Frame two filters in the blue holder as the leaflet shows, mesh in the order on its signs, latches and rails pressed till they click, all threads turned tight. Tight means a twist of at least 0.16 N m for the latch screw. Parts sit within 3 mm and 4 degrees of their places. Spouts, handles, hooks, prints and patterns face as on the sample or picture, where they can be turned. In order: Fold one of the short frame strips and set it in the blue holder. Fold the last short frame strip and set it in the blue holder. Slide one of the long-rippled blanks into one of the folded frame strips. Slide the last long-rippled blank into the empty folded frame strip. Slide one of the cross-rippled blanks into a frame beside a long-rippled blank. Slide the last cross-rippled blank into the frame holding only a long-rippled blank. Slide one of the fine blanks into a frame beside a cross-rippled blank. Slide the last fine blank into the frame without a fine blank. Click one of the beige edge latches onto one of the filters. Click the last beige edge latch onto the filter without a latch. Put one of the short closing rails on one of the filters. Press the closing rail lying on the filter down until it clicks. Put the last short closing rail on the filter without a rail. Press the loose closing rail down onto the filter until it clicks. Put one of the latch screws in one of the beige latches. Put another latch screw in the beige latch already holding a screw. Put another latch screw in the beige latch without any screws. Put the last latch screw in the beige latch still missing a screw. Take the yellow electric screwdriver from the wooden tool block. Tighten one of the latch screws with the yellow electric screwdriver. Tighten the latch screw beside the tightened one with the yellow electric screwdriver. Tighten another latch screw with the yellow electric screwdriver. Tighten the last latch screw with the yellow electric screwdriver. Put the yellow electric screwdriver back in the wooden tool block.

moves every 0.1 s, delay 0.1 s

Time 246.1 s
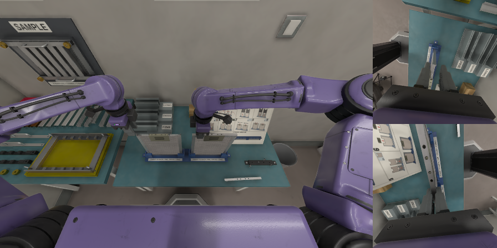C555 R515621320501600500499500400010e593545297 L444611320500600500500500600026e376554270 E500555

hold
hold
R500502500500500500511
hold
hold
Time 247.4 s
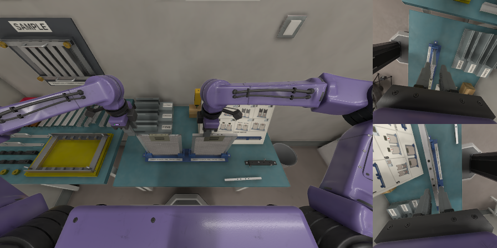C555 R524613319500600500499500400021e600543292 L444611320500600500500500600026e376554270 E500555

R525500499
R510500499
hold
hold
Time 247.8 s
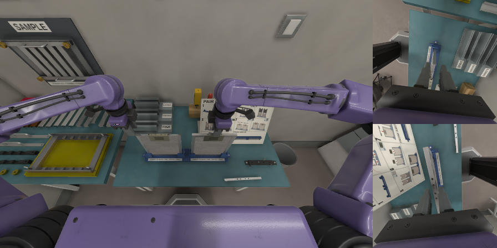C555 R532613319500600500499500400021e608545287 L444610320500600500500500600026e376554270 E500555

hold
R500502500500500500487
R500505500
R500507501
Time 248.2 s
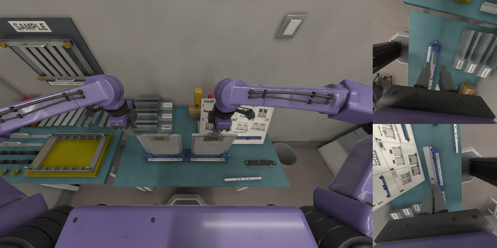C555 R532613319500600500499500400006e608545287 L443610320500600500500500600026e376554270 E500555

R500507501
R500507500
R500507500
R500507500
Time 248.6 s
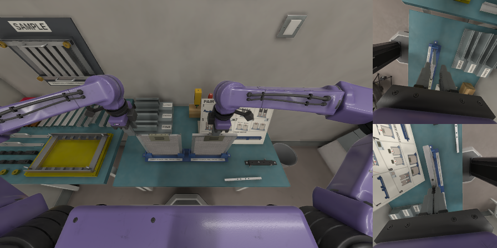C555 R532616319500600500500500400006e608546287 L444610320500600500500500600026e376554270 E500555

R500507500
R500505500
hold
hold
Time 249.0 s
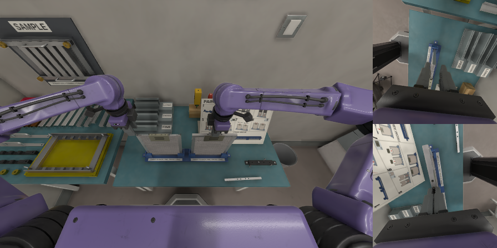C555 R532617319500600500500500400006e608547288 L444610320500600500500500600026e376554270 E500555

hold
R500507500
R500510500
R500514499
R500517499
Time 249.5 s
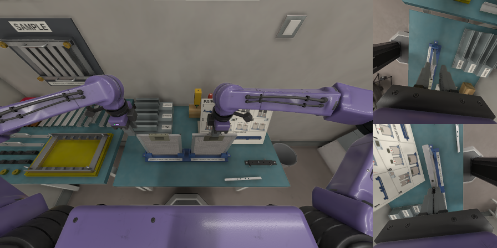C555 R532617320500600501500501400006e608547288 L444610320500600500500500600026e376554271 E500555

hold
hold
R500516501
hold
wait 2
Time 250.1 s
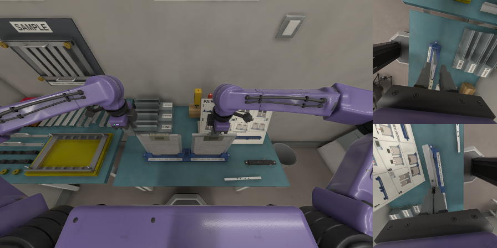C555 R532618320500600501500501400006e608547289 L444610320500600500500500600026e376554271 E500555

R500514500
R500500500
R502485498e504496495
R513479487
R527479473500499501500
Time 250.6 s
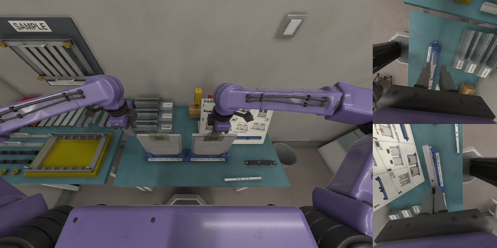C555 R532615319500600500499500400006e608546287 L444610320500600500500500600026e376554270 E500555

R542491464
R550504464500499500500
R550518468
R546530472499499499515
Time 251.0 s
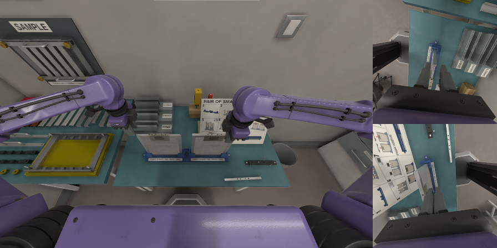C555 R545613309499600501500501400006e619548275 L443610320500600500500500600026e376554271 E500555

R536542477
R528551481
R519557485500499499500
R512561489500498500500e506526491
